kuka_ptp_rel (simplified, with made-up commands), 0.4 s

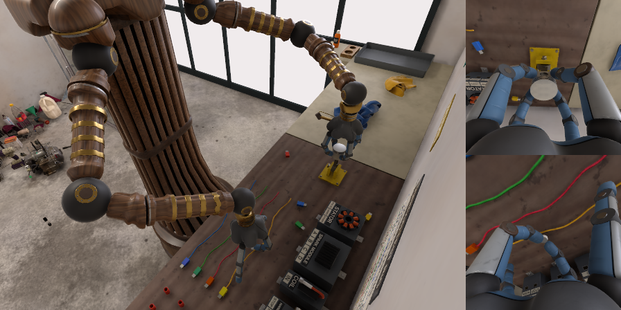R joints 50 71 -115 98 62 -66 44, 647 -236 35, 8 2 -100, 97 24 8, 10, tips 0 -14 164, 129 0 171, 1 16 163, -127 0 171. L joints 47 71 -94 87 71 -85 0, 737 274 157, 0 0 -100, -74 67 0, 46, tips 0 33 178, 32 0 178, 0 -33 178, -34 0 178. Torso joints 486. Base. Camera 945 -613 1016, -47 52 -71, 79 61 -8

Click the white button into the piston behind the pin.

R: PTP_REL {A1 2.98, A2 -2.87, A3 0.10, A4 12.03, A5 -18.44, A6 0.57, A7 17.07}
R: GRIP(0.0)
R: SET_index({index_x 1.1, index_y 0.0, index_z -0.9})
R: SET_ring({ring_x 8.4, ring_y 0.0, ring_z 4.2})
L: PTP_REL {A1 -0.06, A2 -0.01, A3 0.01, A4 -0.16, A5 0.03, A6 0.02, A7 -0.09}
L: GRIP(31.6)
L: SET_ring({ring_x -0.9, ring_y -0.2, ring_z 1.0})
